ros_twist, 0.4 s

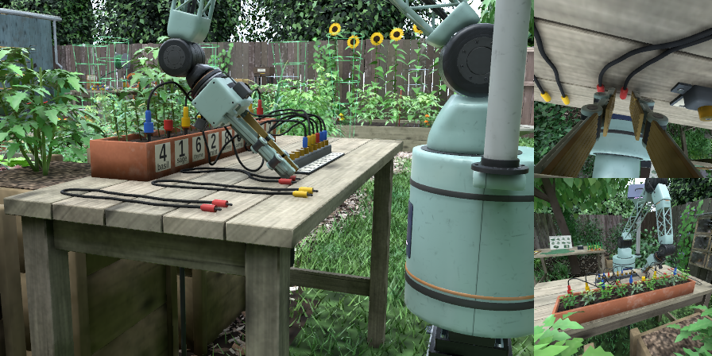R 412 59 32, -71 -7 -70, 9 -100 0, 26. Camera 20 1204 228, 35 -92 -18, -93 -36 1

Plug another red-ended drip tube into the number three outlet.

twist: {linear: {x: 0.000, y: 0.000, z: -0.009}, angular: {x: 0.00, y: 0.00, z: 0.00}}
gripper: {position: 0.026}
